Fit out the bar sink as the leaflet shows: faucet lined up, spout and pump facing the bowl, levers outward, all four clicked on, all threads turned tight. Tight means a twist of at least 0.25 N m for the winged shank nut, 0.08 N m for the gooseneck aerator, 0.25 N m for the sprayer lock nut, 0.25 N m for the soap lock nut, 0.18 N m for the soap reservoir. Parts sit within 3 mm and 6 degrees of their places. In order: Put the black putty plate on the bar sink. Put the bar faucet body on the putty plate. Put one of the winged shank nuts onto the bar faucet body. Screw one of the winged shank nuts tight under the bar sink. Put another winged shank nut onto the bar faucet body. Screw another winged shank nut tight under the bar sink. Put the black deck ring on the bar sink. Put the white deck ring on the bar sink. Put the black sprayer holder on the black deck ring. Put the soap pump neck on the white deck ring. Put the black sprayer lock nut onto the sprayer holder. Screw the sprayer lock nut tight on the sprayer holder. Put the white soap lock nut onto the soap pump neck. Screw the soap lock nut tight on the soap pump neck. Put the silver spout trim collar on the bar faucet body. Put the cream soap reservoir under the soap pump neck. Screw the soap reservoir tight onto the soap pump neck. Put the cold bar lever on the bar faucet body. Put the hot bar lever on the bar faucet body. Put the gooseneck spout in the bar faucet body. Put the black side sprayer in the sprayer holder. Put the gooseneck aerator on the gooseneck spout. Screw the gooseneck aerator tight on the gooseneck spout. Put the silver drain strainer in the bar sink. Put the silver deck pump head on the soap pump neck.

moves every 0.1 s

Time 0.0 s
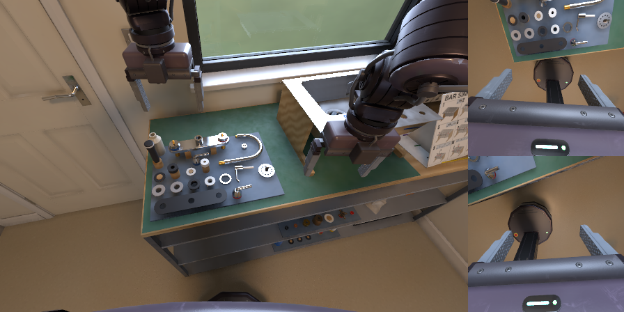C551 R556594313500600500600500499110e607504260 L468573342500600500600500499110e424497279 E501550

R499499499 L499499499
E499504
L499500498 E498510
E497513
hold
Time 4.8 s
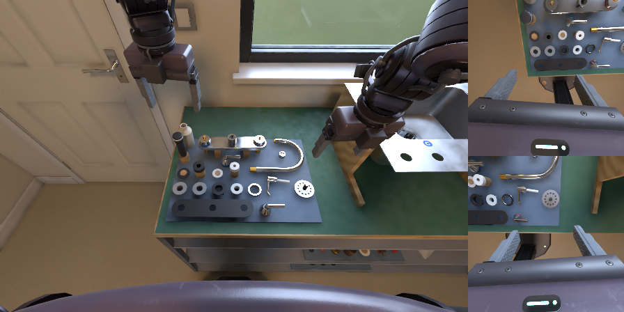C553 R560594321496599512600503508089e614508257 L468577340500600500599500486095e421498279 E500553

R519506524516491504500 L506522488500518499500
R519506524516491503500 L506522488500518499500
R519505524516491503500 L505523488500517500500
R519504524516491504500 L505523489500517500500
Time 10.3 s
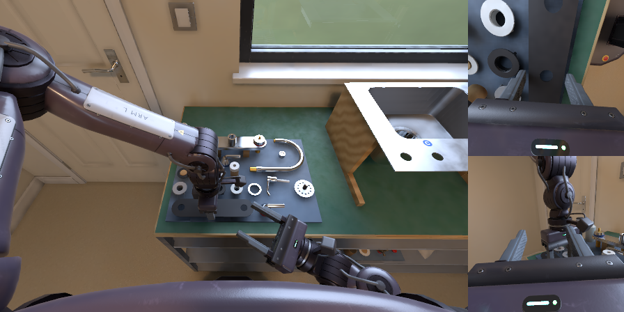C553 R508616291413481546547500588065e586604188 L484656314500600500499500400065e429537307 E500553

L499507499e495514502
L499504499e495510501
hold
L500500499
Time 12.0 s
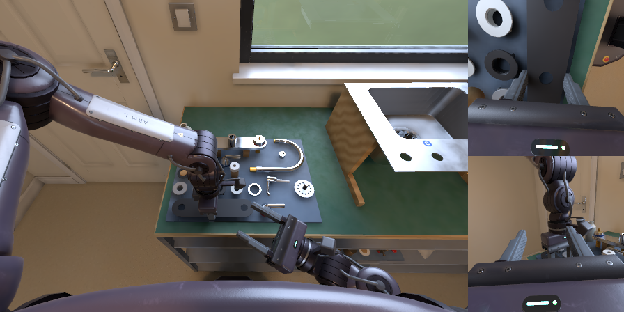C553 R508617291413481546547500588065e586604188 L484659314500600500499500400057e427542307 E500553

hold
L499494499
L500488499e493500498
L501479501e490500497
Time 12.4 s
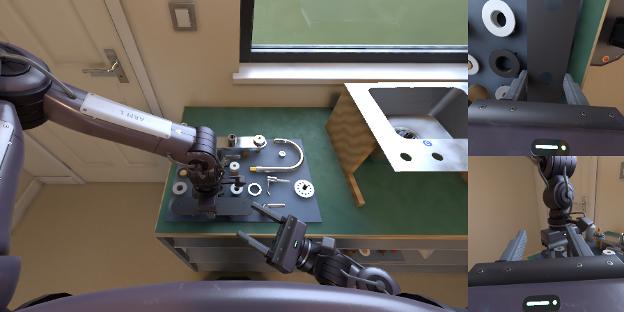C553 R508616291413481546547500588065e586604188 L484655314500600500499500400057e426542307 E500553

L502471502e492491496
L504463506500499500500e497481495
L507458509e499475494
L509454510
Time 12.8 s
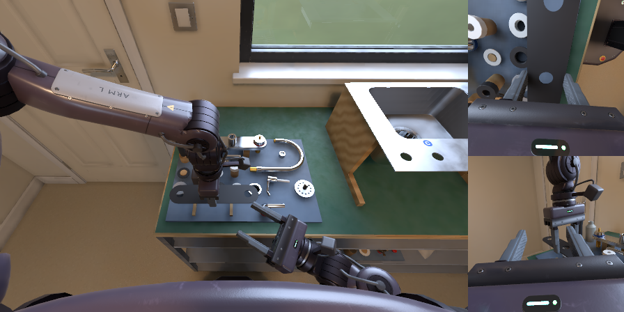C553 R508616291413481546547500588065e586604188 L486641317501600501500501400057e423534304 E500553

L510453511
L510452512e506472492
L509452513e508470490
L509452513e508474490
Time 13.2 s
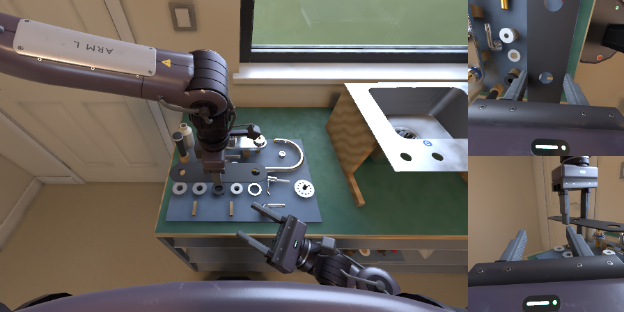C553 R508616291413481546547500588065e586604188 L491617323500600500500500400057e425522300 E500553

L510452512500499500500e508478491
L509455511e511476490
L508460510e512477489
L506469508e511479489
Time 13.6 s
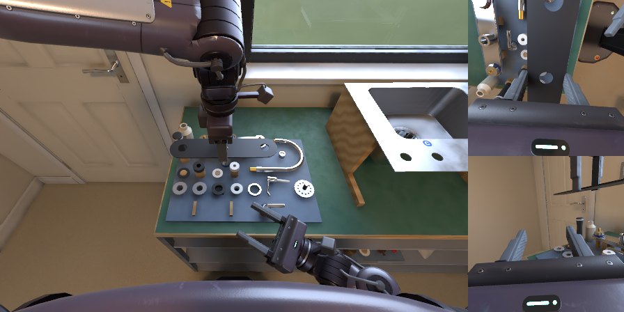C553 R508617291413481546547500588065e586604188 L495600328500600501501501400057e429512296 E500553

L504478505e509482489
L501488502e505490493
Le501497498
hold
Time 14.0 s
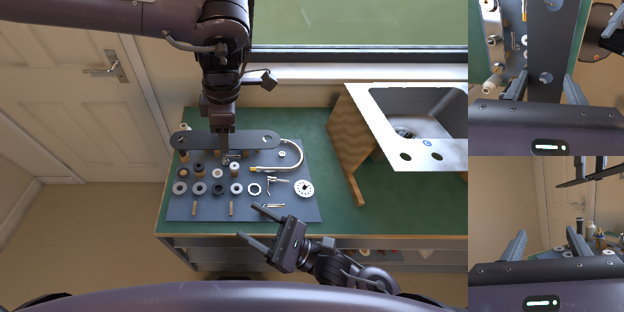C553 R508616291413481546547500588065e586604188 L496594330500600501501501400057e432507293 E500553

hold
hold
hold
B500499500
B500495500
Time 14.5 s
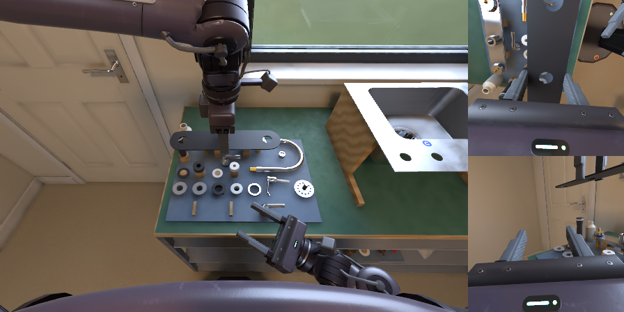C553 R508617291413481546547500588065e586604188 L496594330501600501501501400057e432507293 E500553

B500489500
B500483500
B500478500
B500473501
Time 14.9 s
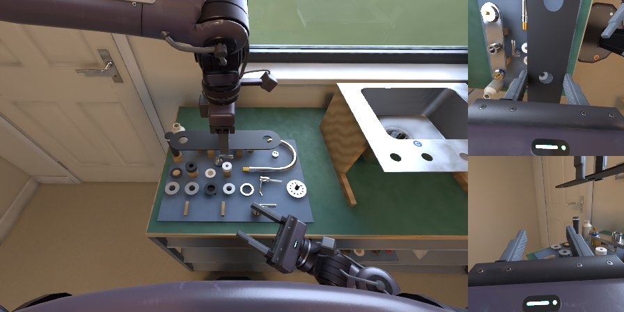C553 R508617291413481546547500588065e585604188 L496594330501600500501500400057e431507293 E500553

B500468501
B499463500
B499459500
B500455501
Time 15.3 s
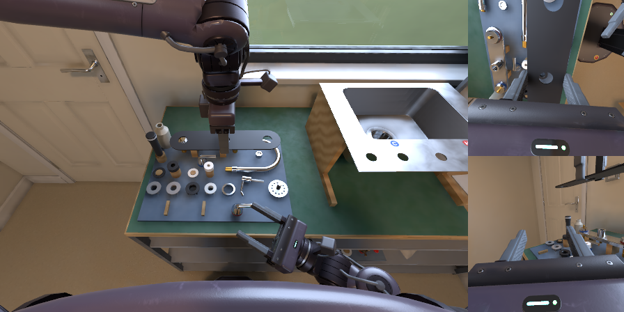C553 R508617291413481546547500588065e584604188 L496594330501600501501501400057e430507293 E500553

B500451501
B500447501
B500444501
B500442501
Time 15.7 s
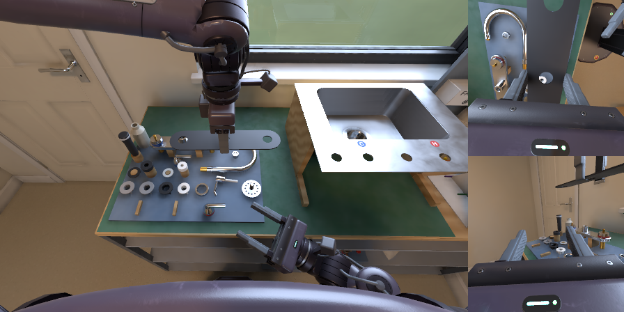C553 R508617291413481546547500588065e583604188 L496594330501600500501500400057e429507293 E500553

B499439500
B499438500
B500436501
B500436501
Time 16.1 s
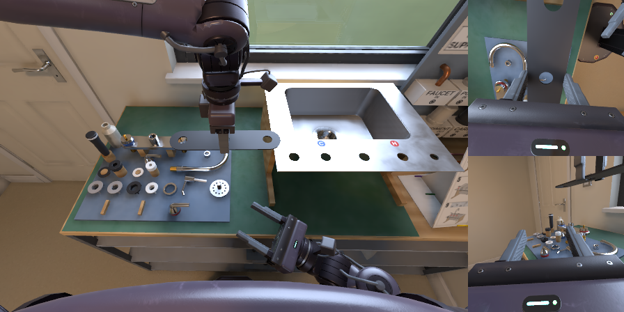C553 R508617291413481546547500588065e583604188 L496594330500600501501501400057e428507293 E500553

B500435501
B500436501
B499437501
B499438501
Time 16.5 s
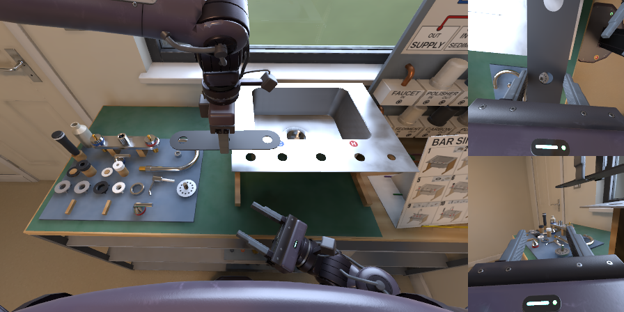C553 R508617291413481546547501588065e582604188 L496594330500600500501500400057e428507293 E500553

B500439501
B500441501
B500444501
B500447501
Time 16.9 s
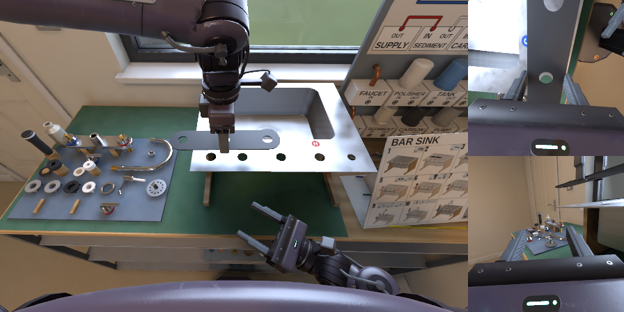C553 R508617291413481546547501588065e583604188 L496594330500600500501500400057e428507293 E500553

B499450500
B499454500
R498499498 B500458501
B500463501
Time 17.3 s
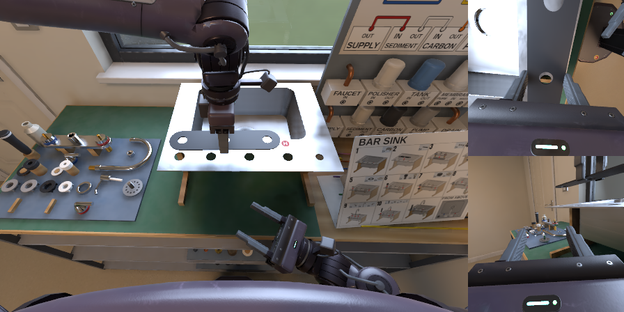C553 R507617291413481546547500588065e586604188 L496594330500600501501501400057e431507293 E500553

B500468500
B500472500
B500477500
B500483500
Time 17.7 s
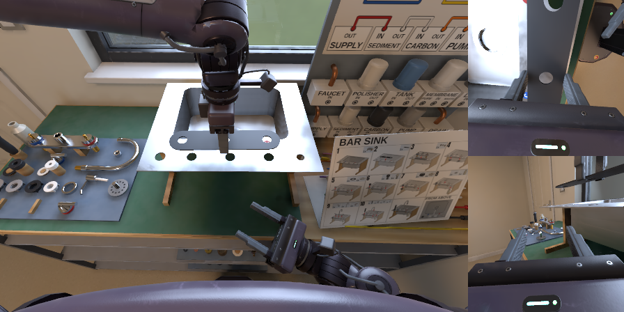C553 R507617291413481546547501588065e585604188 L496594330500600500501500400057e430507293 E500553

B500489500
B500494501
hold
hold
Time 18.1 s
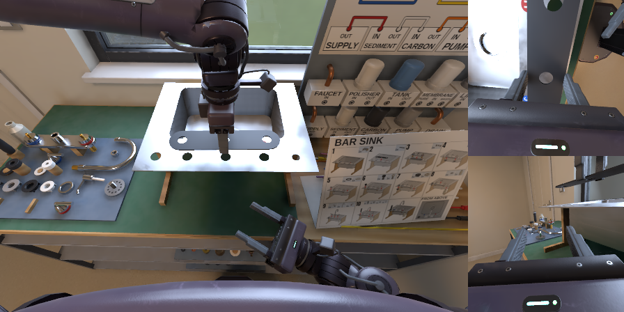C553 R507617291413481546547500588065e586604188 L496594330500600500501500400057e431507293 E500553

hold
hold
hold
L500507494500501500500
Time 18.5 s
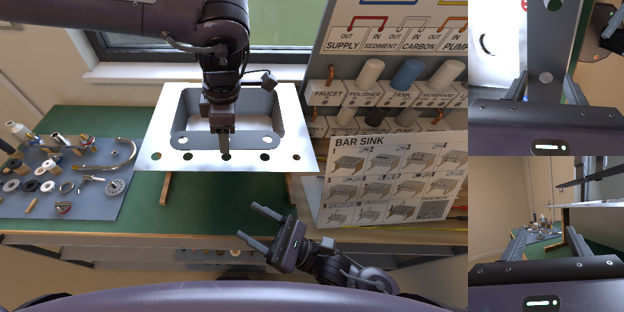C553 R508617291413481546547500588065e586604188 L496595330500600501501501400057e432507293 E500553

L499515490500502500500
L498517493
L499514497
L499508498
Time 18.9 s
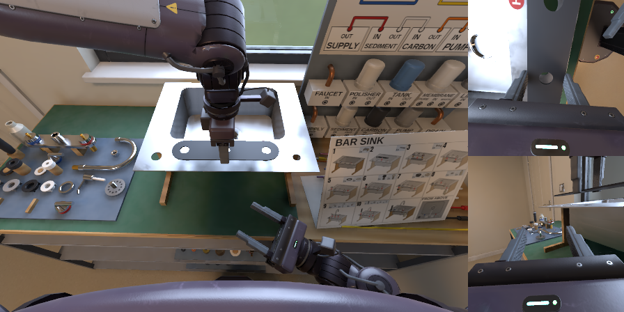C553 R508617291413481546547500588065e586604188 L496602327500600500499500400057e431510295 E500553

hold
hold
L500502499
L500505501
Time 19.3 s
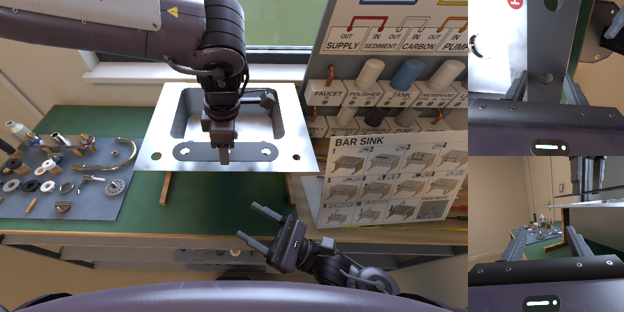C553 R508617291413481546547500588065e586604188 L496603328500600500499500400057e431510295 E500553

L499508502
L499509501
L500509500
L500508500
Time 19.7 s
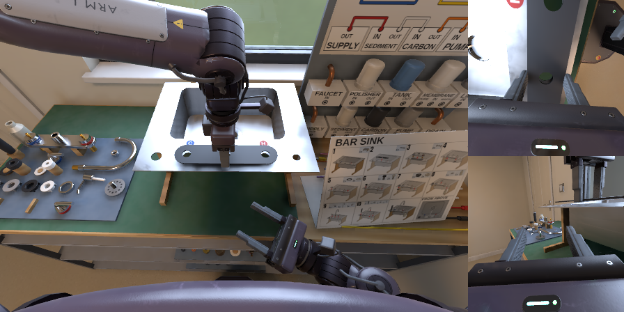C553 R508617291413481546547500588065e586604188 L496607328500600500499500400057e432512297 E500553

L499506499
L499504499
L499502499
L499502499
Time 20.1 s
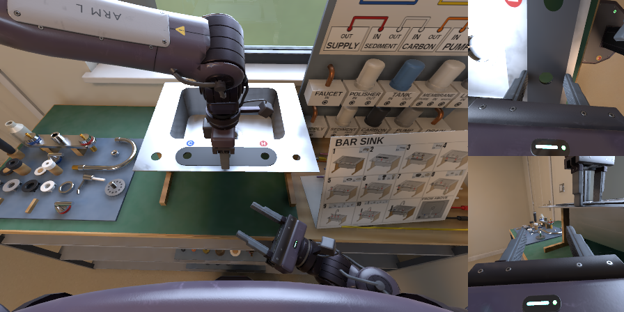C553 R508617291413481546547500588065e586604188 L496609329500600500499500400057e432514298 E500553

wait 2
L499500499
L499499499501500500513
hold
R499499499
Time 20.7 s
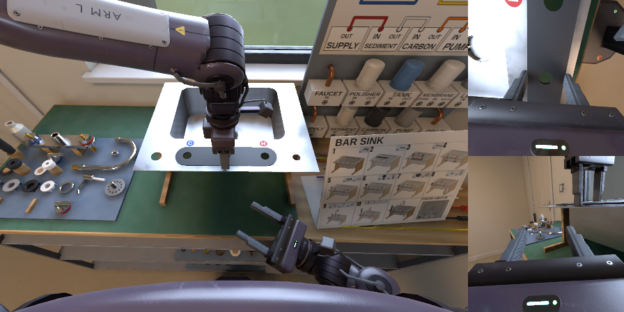C553 R508617291413481546547500588065e586604188 L496609328500600501499501400057e432514298 E500553

hold
hold
hold
L499498499
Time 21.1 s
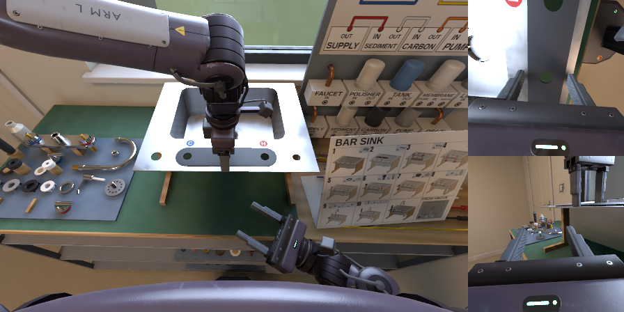C553 R508617291413481546547500588065e586604188 L496608328500600501499501400070e432514298 E500553

L499493499
L500486499
L500479499e500489492
L499476498e500487491
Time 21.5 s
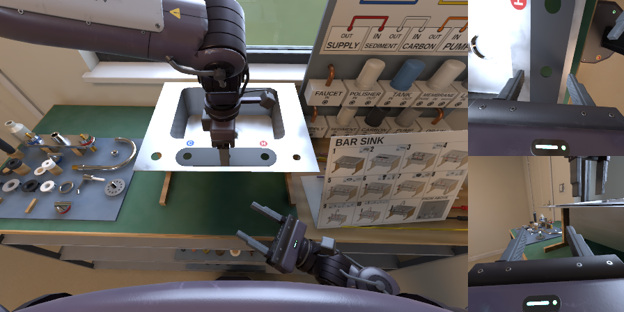C553 R508616291413481546547500588065e586604188 L496601328500600501499501400070e432510295 E500553

L499478498e500490493
L499484499e500493495
L500492500
hold
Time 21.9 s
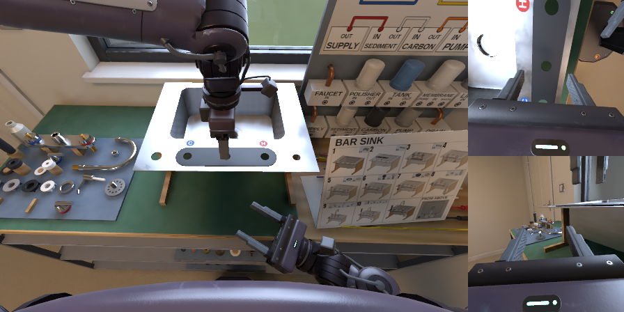C553 R508616291413481546547500588065e586604188 L496596329500600501499501400070e432507293 E500553

hold
hold
hold
B500505500
B500513500
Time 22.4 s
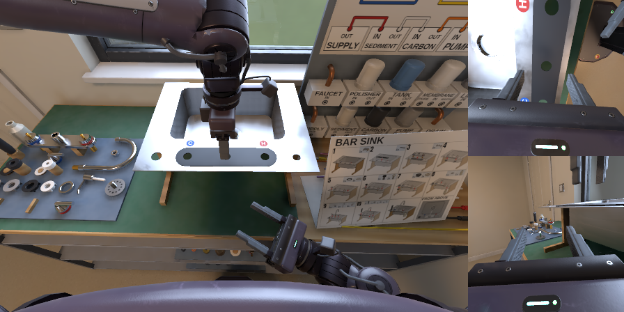C553 R507617291413481546547501588065e585604188 L496596329500600501499501400070e431507293 E500553

B500523499
L494499499500500499500 B500532499
B500541499
B500548500
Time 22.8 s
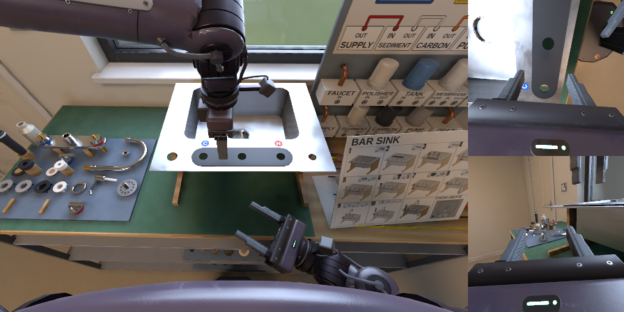C553 R507616291413481546547500588065e585604188 L495596329500600501499501400070e430507293 E500553

B500553499
B500558499
B500562499
B500565498
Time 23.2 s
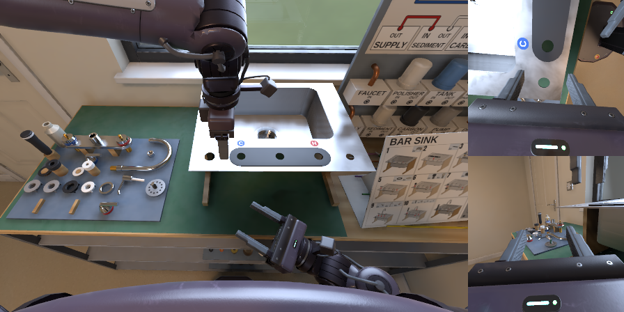C553 R507617291413481546547501588065e585604188 L496596329500600501499501400070e431507293 E500553

B500565498
B500565499
B500564499
B500561499
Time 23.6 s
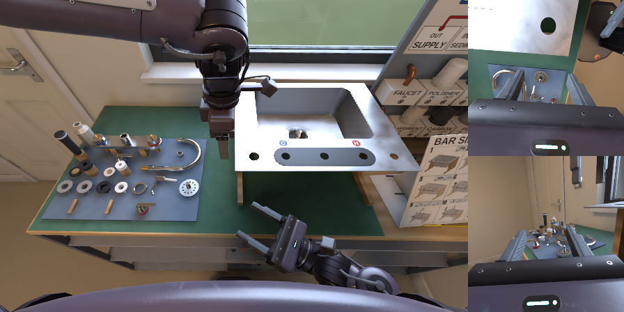C553 R508616291413481546547500588065e583604188 L496596329501600501499501400070e428507293 E500553

B500556499
B500550499
B500543499
B499536499
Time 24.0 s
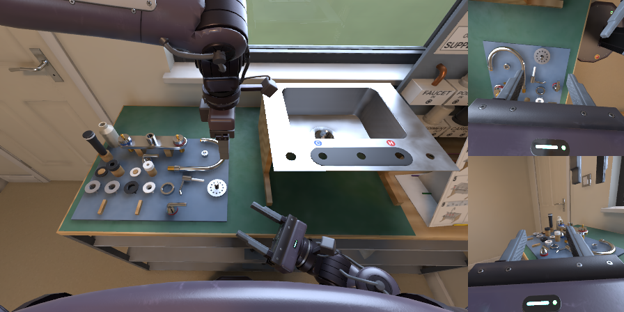C553 R508616291413482546547500588065e587604188 L497596329501600501499501400070e433507293 E500553

B499528499
B500518499
B501509500
hold
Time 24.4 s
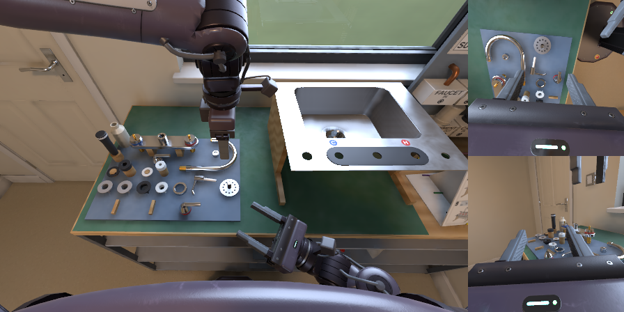C553 R508616291413481547547500588065e588604188 L497596329501600501499501400070e433507293 E500553

hold
hold
hold
hold
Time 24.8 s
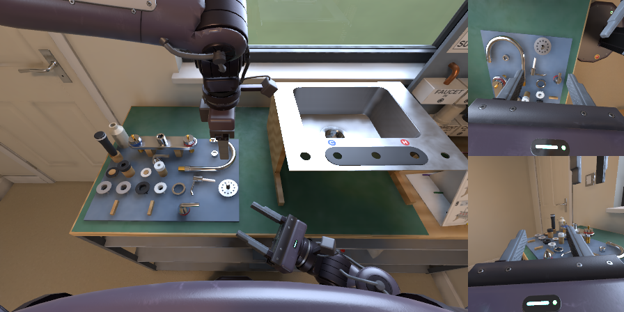C553 R508617291413481546547500588065e586604188 L496596328500600501499501400070e431507293 E500553

hold
hold
hold
hold
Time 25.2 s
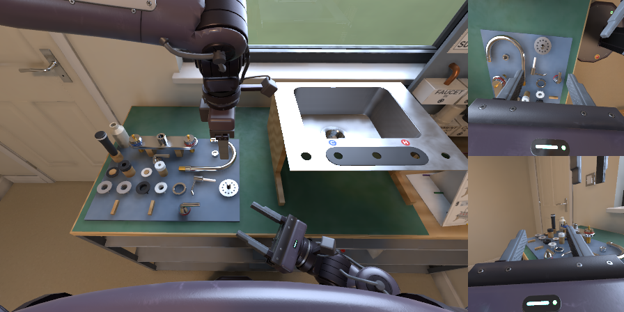C553 R508616291413481546547500588065e586604188 L496596329501600501499501400070e431507293 E500553

L498500499500500500503
L493503503500500499500
L487507508500500498500
L479512515500500497500
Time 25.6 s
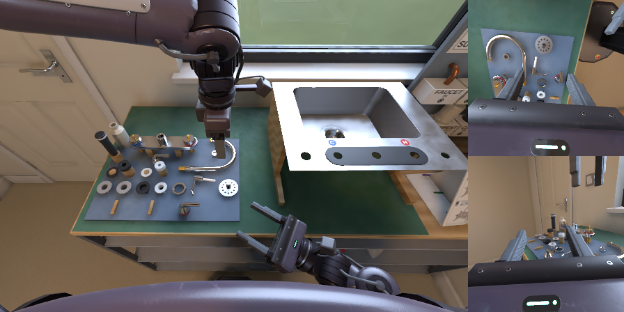C553 R508616291413481546547500588065e586604188 L494597330501600501499501400070e429508294 E500553

L472516520500500497500
L468518523500500496500
L466519524500500495500
L464520525500500495500e479514500
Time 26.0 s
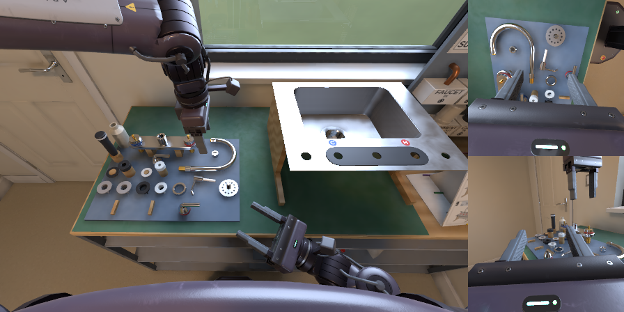C553 R508617291413481546547500588065e586604188 L480606341508600500499500400073e419515294 E500553

L464521525501500496500e483513500
L466520525501500496500e483519502
L466520525500500495500e484523504
L465520526500500495500e485525504
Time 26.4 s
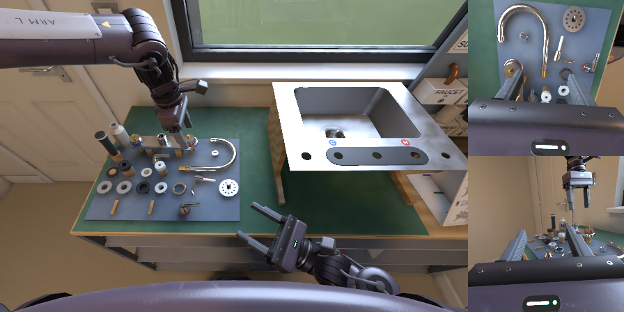C553 R508616291413481546547500588065e586604188 L467614351514599500499500400073e411522295 E500553

L465520526501500496500e489525505
L465520525500500496500e493526506
L466520525500500496500e497525507
L467520524500500496500
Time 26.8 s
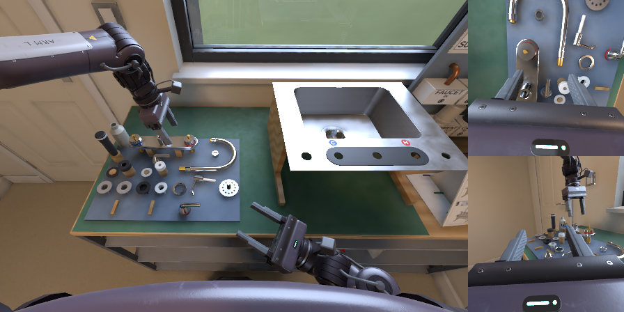C553 R508616291413481546547500588065e587604188 L449625364522598499499500400073e408534297 E500553

L469520523501500496500
L475519519501500497500e507522509
L481517513500500498500
L489513507
